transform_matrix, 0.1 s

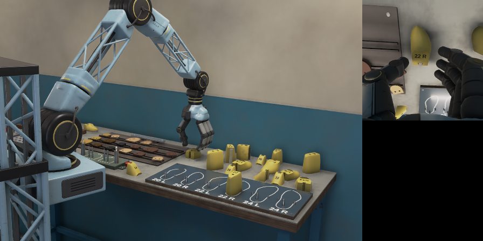R 751 91 67, 0 0 -100, 30 -95 0, 61, tips 0 -43 176, 30 41 178, 0 41 178, -30 41 178. Base. Camera -521 -1236 594, 65 72 -23, 75 -66 3
matrix: 0.953 0.303 -0.002 0.751 0.303 -0.953 -0.004 0.091 -0.003 0.003 -1.000 0.067; gripper: 0.061; thumb: 0.000 -0.043 0.176; index: 0.030 0.041 0.178; middle: 0.000 0.041 0.178; ring: -0.030 0.041 0.178
base: 0.000 0.000 0.000

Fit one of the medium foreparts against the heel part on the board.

matrix: 0.953 0.303 -0.001 0.751 0.303 -0.953 -0.003 0.091 -0.002 0.003 -1.000 0.061; gripper: 0.062; middle: 0.000 0.042 0.178
